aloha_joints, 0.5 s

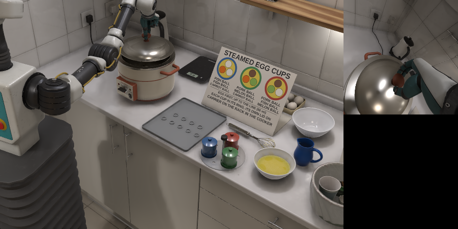R joints 81 -4 41 11 -86 -16, 721 -149 300, 0 0 -100, 92 39 0, 36, tips 16 21 124, 24 72 126, 6 72 125, -10 42 56, -22 42 51. Torso joints 407. Base. Camera -952 -1046 1236, 73 34 -59, 42 -91 0
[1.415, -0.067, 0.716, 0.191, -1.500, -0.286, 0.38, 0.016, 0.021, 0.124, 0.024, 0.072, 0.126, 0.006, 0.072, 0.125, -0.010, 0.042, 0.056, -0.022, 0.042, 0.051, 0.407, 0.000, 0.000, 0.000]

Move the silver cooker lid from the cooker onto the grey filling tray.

[1.282, 0.109, 1.025, 0.306, -1.689, -0.332, 0.23, 0.017, 0.040, 0.120, 0.023, 0.062, 0.124, 0.006, 0.062, 0.123, -0.011, 0.043, 0.056, -0.022, 0.042, 0.051, 0.407, 0.000, 0.000, 0.000]
